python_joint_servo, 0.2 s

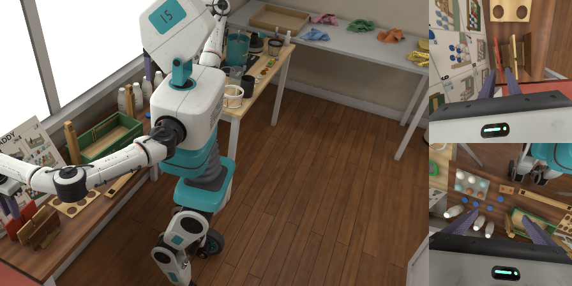R joints -3 127 29 123 -47 88 -137, 310 -291 322, 0 0 -100, 0 100 0, 128. L joints 93 62 -97 70 -87 87 -87, 512 486 121, 0 0 -100, -100 9 0, 28. Torso joints 363. Base. Camera -339 1110 1184, 18 -75 -64, -96 -29 6
right.servo_j([-0.059, 2.210, 0.509, 2.144, -0.820, 1.531, -2.394])
right.gripper.move(0.128)
left.servo_j([1.628, 1.083, -1.686, 1.217, -1.523, 1.519, -1.525])
left.gripper.move(0.028)
torso.move(0.363)
base.move(0.000, 0.000, 0.000)

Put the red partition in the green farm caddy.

left.servo_j([1.593, 1.080, -1.690, 1.216, -1.526, 1.480, -1.522])
